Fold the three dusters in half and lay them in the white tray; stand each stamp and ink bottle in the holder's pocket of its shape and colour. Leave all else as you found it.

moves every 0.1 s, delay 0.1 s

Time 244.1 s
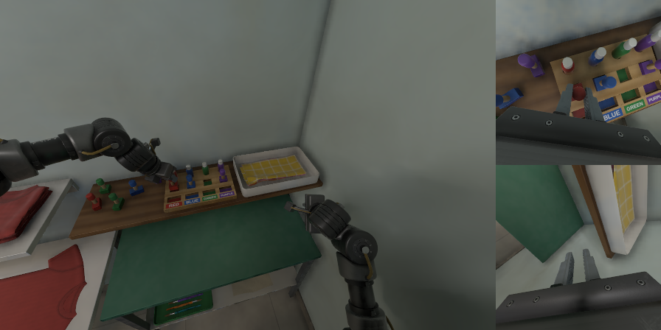C542 R552642350503574567503433574018e569646257 L427632376512589544596500474022e376557305 E500541

hold
L500502500
L500504499
L500504499
L499503500
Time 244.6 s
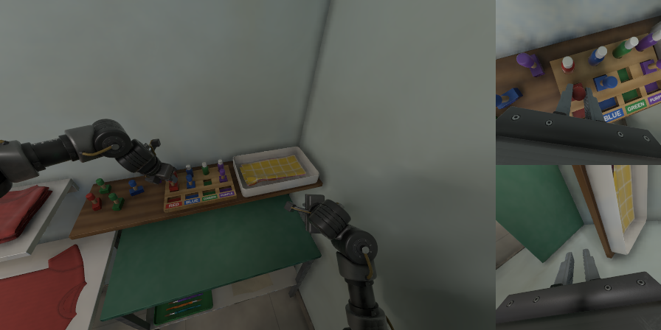C542 R552642350503574567503433574018e569646257 L427633376512589544596500474022e376558305 E500541

L499502500
L500502499
L500503499
L500504500
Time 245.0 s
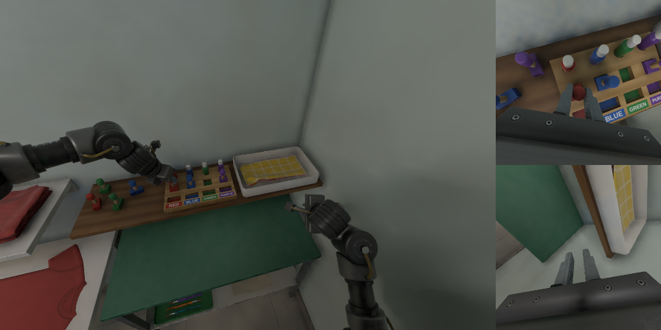C542 R552642350503574567503433574018e569646257 L427634376512589544596500474022e375558305 E500541

L500504500
L500504500
L500504500
L500503500
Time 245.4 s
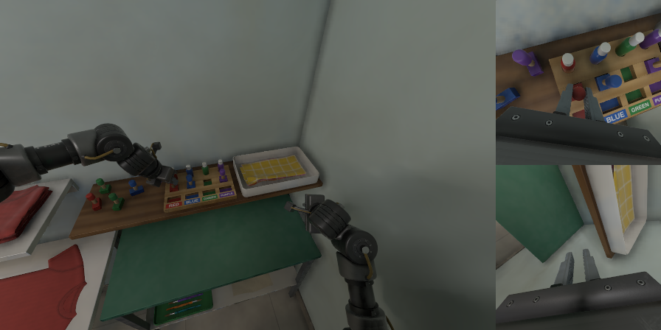C542 R552642350503574567503433574018e569646257 L427636376512589544596500474022e376559305 E500541

L500503500
L500504500
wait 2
L500504500499500500516
hold
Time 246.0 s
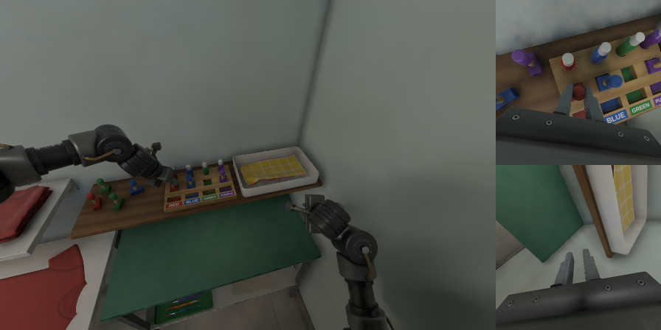C542 R552642350503574567503433574018e569646257 L427636377512589544596500474022e375560305 E500541

hold
hold
hold
hold
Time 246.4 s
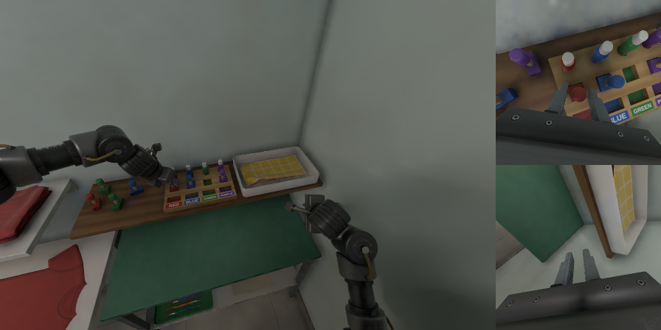C542 R552642349504574567503433574018e569646256 L427637376512589543596500474038e376560305 E500541

L501496499
L501490500
L499483501
L498477500500499499500
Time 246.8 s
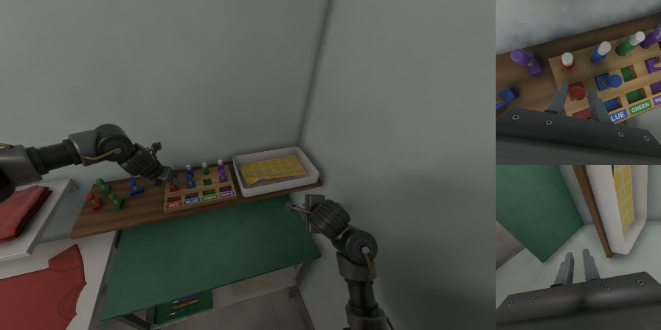C542 R552642350503574567503433574018e569646257 L427635376512589544596500474038e376559305 E500541

L493476499
L485479499500498500500e492486493
L477484500500497500500e490487491
L473488501500497500500
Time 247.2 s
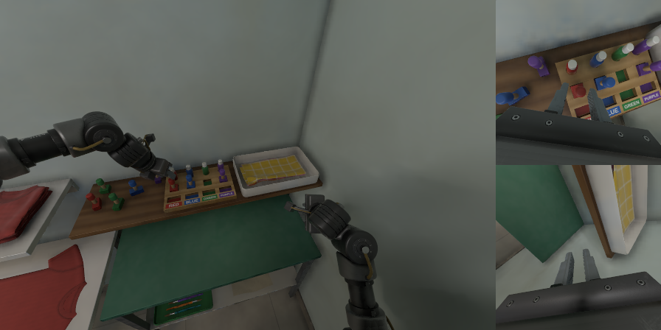C542 R552642350503574567504433574018e569646257 L424626376512589544597499475038e373554303 E500541

L471492501500497500500
L471496501
L472499500500498500500
L472500500500497500500
